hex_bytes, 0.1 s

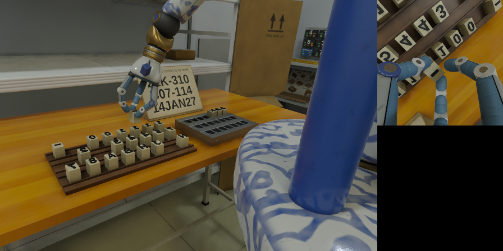R -146 217 651, -34 91 -23, -86 -21 46, 24, tips 0 -23 146, 13 8 144, -18 12 146. Base. Camera 315, 2 37 93, 100 -5 0

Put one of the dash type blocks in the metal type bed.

71478678A8108047FAEF2800800800800800800800800800800800800
